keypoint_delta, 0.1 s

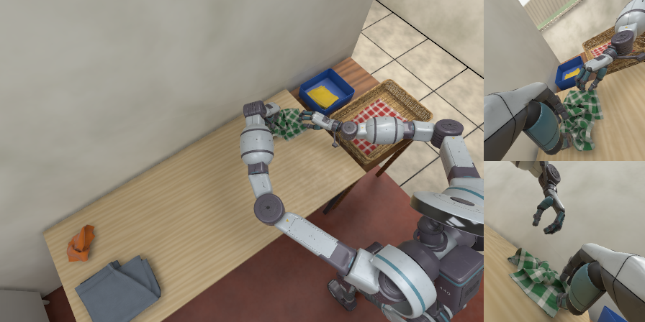R 290 1447 930, -62 70 37, -60 -72 36, 27, tips 21 34 153, 30 82 154, 6 82 155. L 98 1329 859, 0 100 1, -58 0 -81, 31, tips 21 -32 153, 30 -84 155, 6 -84 155. Base. Camera 1500, -3 90 43, 100 4 0

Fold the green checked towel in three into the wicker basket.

R493499499502503499497497502t500500500i500500500m500500500 L500500500497500496502500503t500500500i500500500m500500500 B500500500
